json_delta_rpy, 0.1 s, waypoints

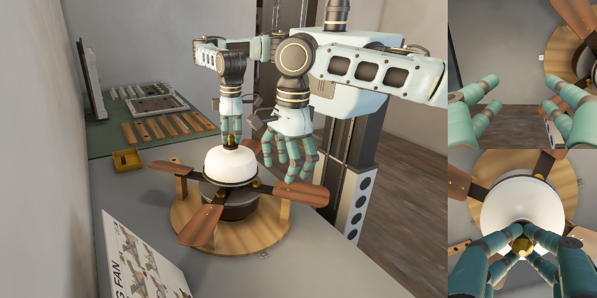R 387 -18 266, 0 0 -100, 37 93 0, 0, tips 19 -7 131, 19 9 131, -19 10 131, -19 -10 132. L 413 281 330, 0 0 -100, -1 -100 0, 54, tips 18 35 131, 19 -36 131, -19 -35 131, -19 35 131. Base. Camera 744 684 631, -38 -80 -46, -90 43 -1

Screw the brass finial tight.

{"right": {"position": {"x": -0.2, "y": 0.0, "z": -0.8}, "rotation": {"roll": -0.1, "pitch": 0.0, "yaw": -28.3}, "thumb": {"thumb_x": 0.0, "thumb_y": 7.6, "thumb_z": -3.8}, "index": {"index_x": 0.0, "index_y": -9.5, "index_z": -4.8}, "middle": {"middle_x": 0.0, "middle_y": -11.1, "middle_z": -4.7}, "ring": {"ring_x": 0.0, "ring_y": 11.0, "ring_z": -5.1}}, "left": {"position": {"x": -0.3, "y": 1.1, "z": -0.1}, "thumb": {"thumb_x": 0.2, "thumb_y": 0.3, "thumb_z": -0.9}, "index": {"index_x": 0.0, "index_y": -0.4, "index_z": 0.0}, "middle": {"middle_x": 0.0, "middle_y": -0.7, "middle_z": -0.1}, "ring": {"ring_x": 0.0, "ring_y": -0.1, "ring_z": 0.1}}, "base": {"forward": 0.1, "left": -0.2, "turn_left": 0.0}}
